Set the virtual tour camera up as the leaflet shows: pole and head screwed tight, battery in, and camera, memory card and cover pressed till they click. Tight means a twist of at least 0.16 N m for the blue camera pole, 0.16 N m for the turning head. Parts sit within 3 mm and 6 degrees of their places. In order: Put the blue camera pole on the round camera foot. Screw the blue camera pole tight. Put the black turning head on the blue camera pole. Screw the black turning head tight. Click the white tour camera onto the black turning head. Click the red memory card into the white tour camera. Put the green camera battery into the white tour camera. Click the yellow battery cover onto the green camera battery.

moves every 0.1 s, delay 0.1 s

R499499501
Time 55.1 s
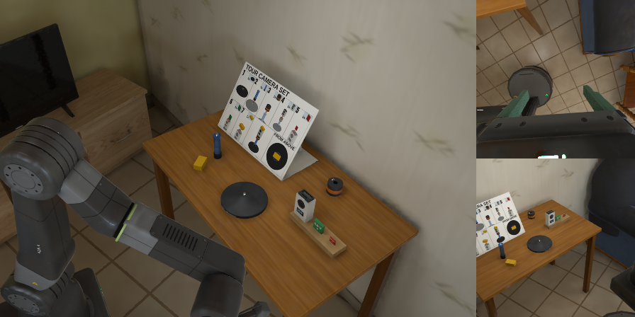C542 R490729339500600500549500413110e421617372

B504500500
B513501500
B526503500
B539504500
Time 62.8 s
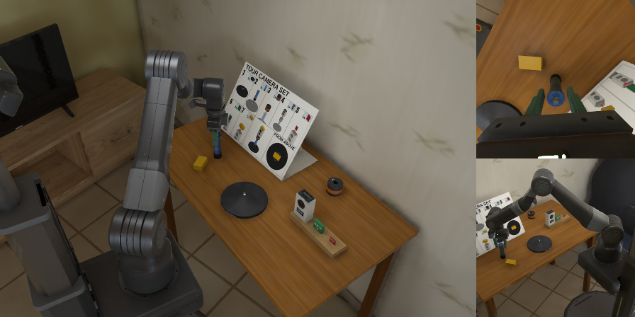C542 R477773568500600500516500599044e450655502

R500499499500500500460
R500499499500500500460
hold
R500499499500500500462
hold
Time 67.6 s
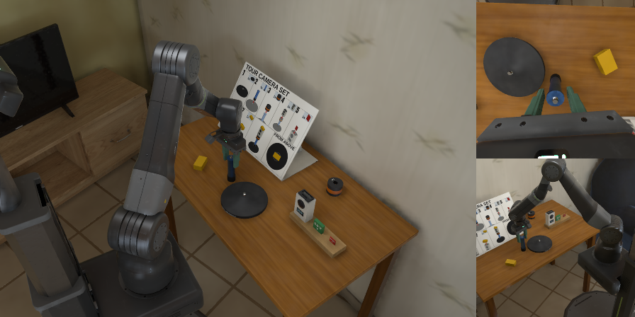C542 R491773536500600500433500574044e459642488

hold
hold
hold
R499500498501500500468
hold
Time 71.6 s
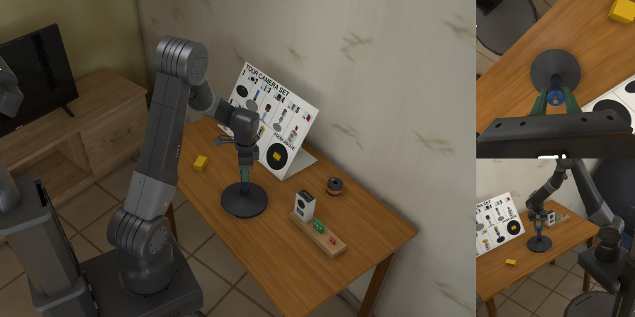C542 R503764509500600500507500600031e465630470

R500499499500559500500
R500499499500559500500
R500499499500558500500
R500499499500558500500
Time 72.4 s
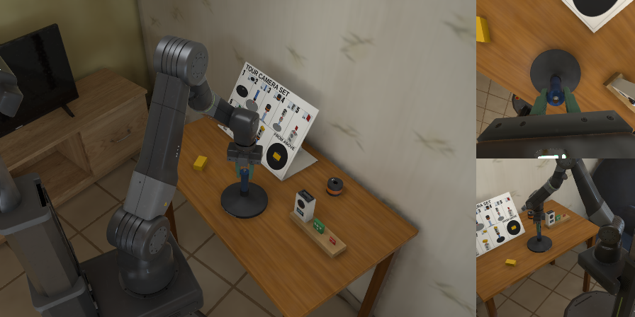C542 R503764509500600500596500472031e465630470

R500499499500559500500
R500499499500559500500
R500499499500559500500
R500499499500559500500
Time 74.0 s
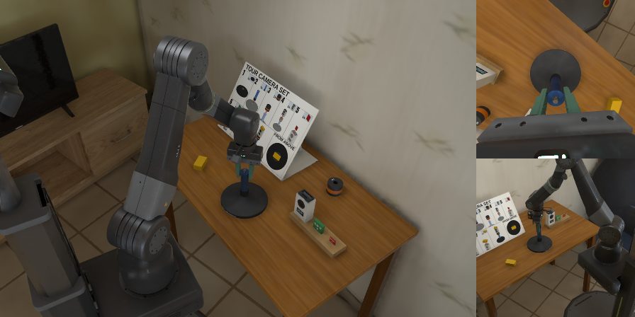C542 R503764509500600500403500525031e465631471

R499500499500500500511
hold
hold
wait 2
R500499499
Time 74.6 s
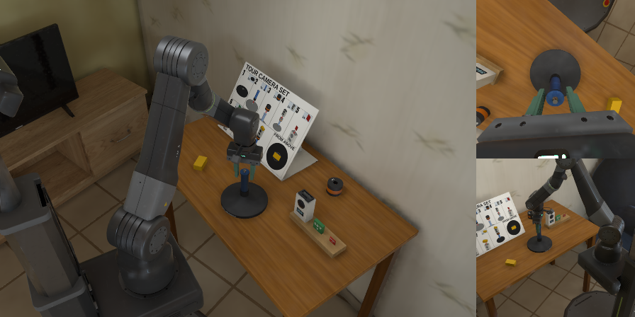C542 R503764509500600500403500525042e465631471

R500499499500496499500
R500499498500476499500
R500499498500453500500
R500499499500443500500
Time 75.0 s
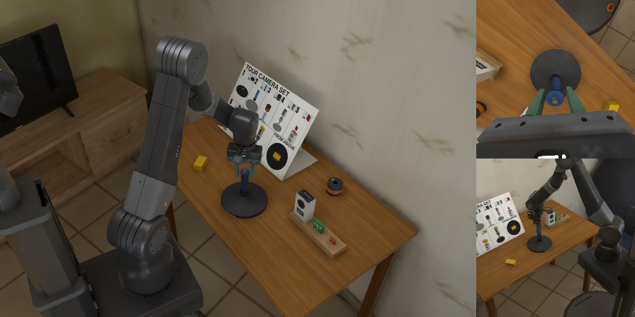C542 R503764509501600500400501509042e465631471

R500499499500442500500
R500499499500442500500
R500499499500442500500
R500499499500442500500
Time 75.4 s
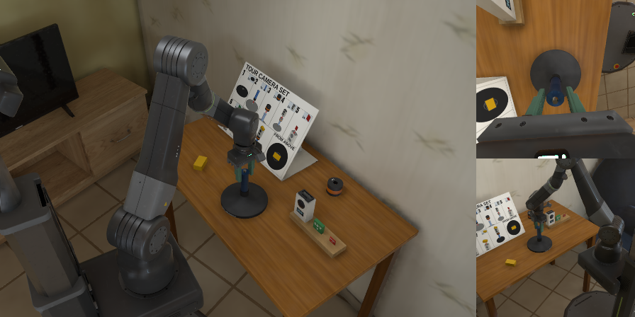C542 R503764509501600500429500429042e465630471

R499499499500442500500
R499499499500442500500
R500499499500442500500
R500500499500442500500
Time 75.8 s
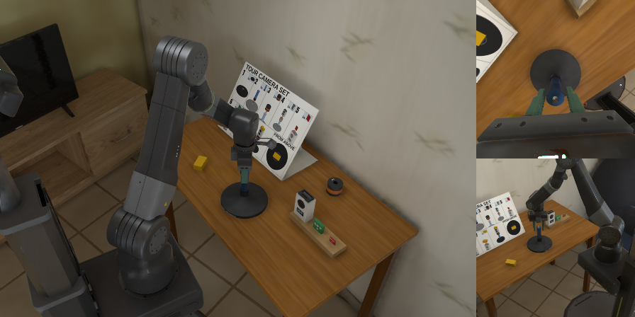C542 R503764509500600500510500401042e465630470

R500500499499441500500
R500499499499441500500
R499499499500442500500
R499499499500442500500
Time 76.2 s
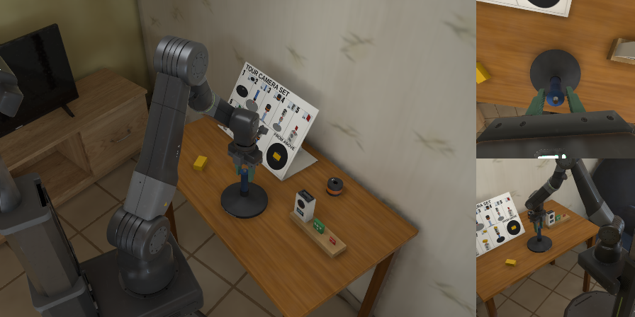C542 R503764509500600500584500446042e465631471

R500499499500442500500
R500499499500442500500
R500500499500442500500
R499500499500442500500
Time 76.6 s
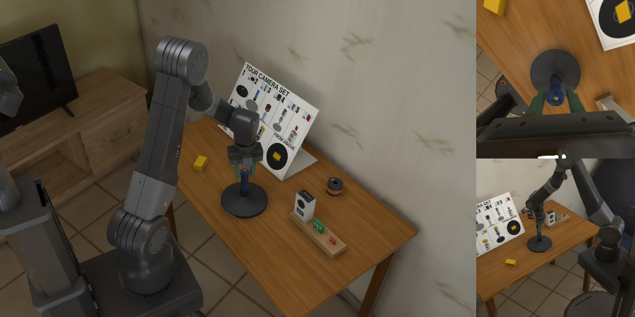C542 R503764509500600500595500530042e465631471

R499499499500442500500
R500499499500441500500
R500499499500445500460
R500499499500467500460
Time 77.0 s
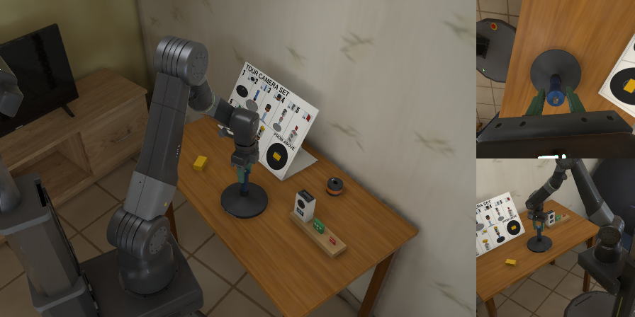C542 R503764509500600500536500593042e465631471

R499499499501489500460
hold
R500499498500500500500
R500499499500500500490
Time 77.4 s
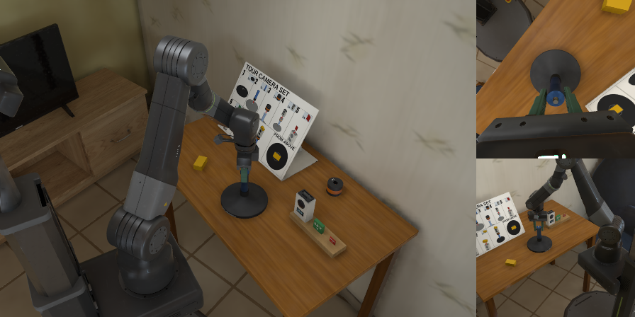C542 R503764509500600500507500600031e465630471

R500499499500504500490
R500499499500525500490
R500499499500547500500
R500499499500556500500
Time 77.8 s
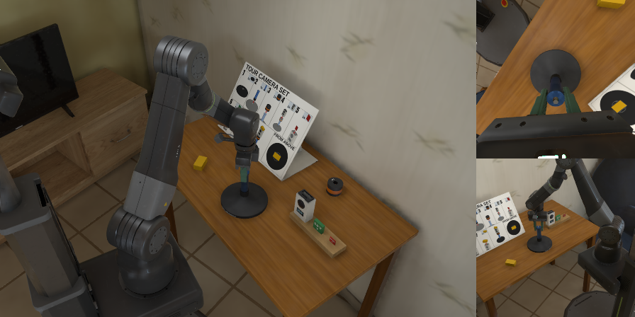C542 R503764509500600500523500597031e465631471

R500499499500558500500
R500499499500558500500
R500499499500558500500
R500499498500559500500
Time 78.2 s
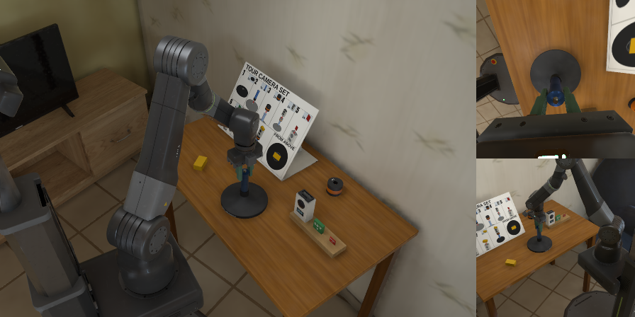C542 R503764509500600500589500545031e465631471

R500499498500559500500
R500499498500558500500
R499499498500558500500
R499499498500558500500
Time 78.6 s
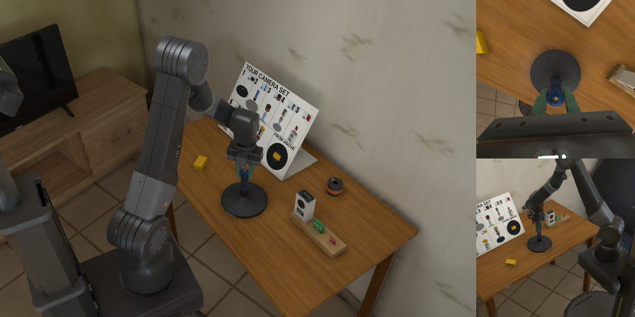C542 R503764509500600500591500459031e465631471

R499499498500558500500
R499500499500559500500
R499500499500559500500
R499500499500558500500
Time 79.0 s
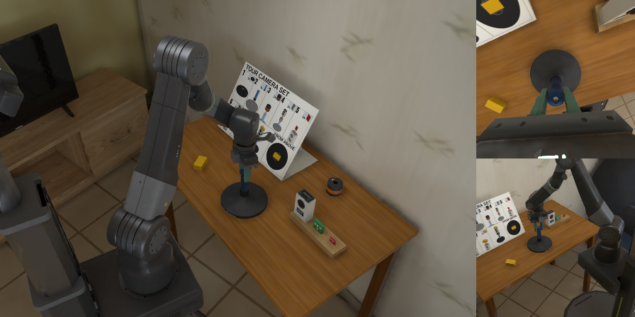C542 R503764509500600500525500403031e465631471

R499500499500558500500
R499500499500559500500
R499500499500559500500
R499500499500558500500
